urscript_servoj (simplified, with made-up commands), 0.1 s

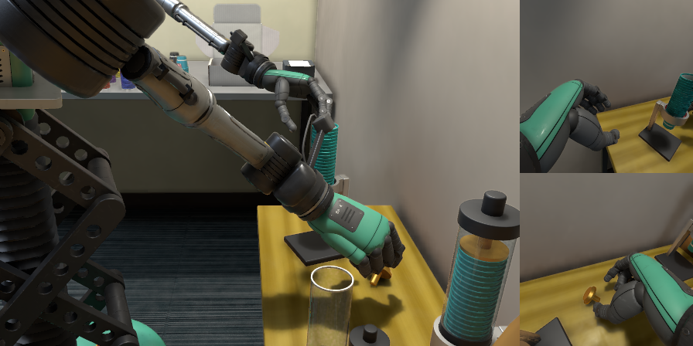R joints 34 75 -73 107 -2 -48 150, 463 -379 63, 46 28 -84, 53 -85 0, 26, tips 15 18 124, 15 75 126, 6 44 74, -10 40 66, -21 39 60. L joints 73 35 -101 93 -5 -7 122, 503 -72 172, -5 -70 -72, -90 34 -28, 41, tips 15 -19 124, 21 -75 125, 4 -75 125, -12 -76 122, -27 -78 109. Torso joints 282. Camera 76 -888 456, 35 85 -39, 93 -37 1
right: servoj([0.5861, 1.3081, -1.2787, 1.8610, -0.0419, -0.8311, 2.6163])
right: rq_move(185)
right: set_thumb([0.015, 0.018, 0.124])
right: set_index([0.015, 0.075, 0.126])
right: set_middle([0.006, 0.044, 0.074])
right: set_ring([-0.010, 0.040, 0.066])
right: set_little([-0.021, 0.039, 0.060])
left: servoj([1.2713, 0.6172, -1.7704, 1.6314, -0.0958, -0.1257, 2.1330])
left: rq_move(146)
left: set_thumb([0.015, -0.019, 0.124])
left: set_index([0.021, -0.075, 0.125])
left: set_middle([0.004, -0.075, 0.125])
left: set_ring([-0.012, -0.076, 0.122])
left: set_little([-0.027, -0.078, 0.109])
set_torso([0.282])

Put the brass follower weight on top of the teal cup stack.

right: servoj([0.6236, 1.2794, -1.3425, 1.8197, -0.0737, -0.8249, 2.6554])
right: rq_move(187)
right: set_thumb([0.015, 0.019, 0.124])
right: set_index([0.015, 0.076, 0.126])
right: set_little([-0.021, 0.039, 0.059])
left: servoj([1.2726, 0.6176, -1.7708, 1.6319, -0.0951, -0.1252, 2.1333])
left: set_thumb([0.015, -0.018, 0.124])
left: set_middle([0.004, -0.076, 0.125])
